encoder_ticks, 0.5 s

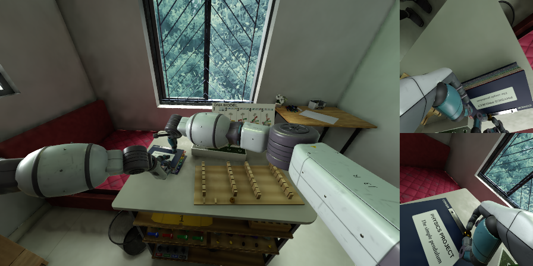R joints 113 11 -94 73 53 -61 57, 888 157 52, 0 -2 -100, 96 28 -1, 9, tips 25 38 133, 27 79 135, 9 56 79. L joints 112 57 -99 119 -134 47 73, 763 166 76, 94 -25 -25, 30 19 94, 0, tips 22 -43 153, 24 -71 154, 9 -54 93. Torso joints 380. Base. Head 0 32. Camera 241 -1 573, 85 0 -53, 0 -100 0
3336,2168,981,2880,2652,1358,2696,9,25,38,133,27,79,135,9,56,79,3319,2696,918,3402,529,2585,2876,0,22,-43,153,24,-71,154,9,-54,93,380,0,0,2048,2047,2412

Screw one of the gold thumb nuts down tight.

3336,2191,986,2834,2862,1506,2298,5,24,38,133,26,77,135,9,54,93,3311,2695,916,3398,518,2580,2881,8,22,-43,153,22,-88,157,8,-54,93,381,0,0,2048,2046,2414
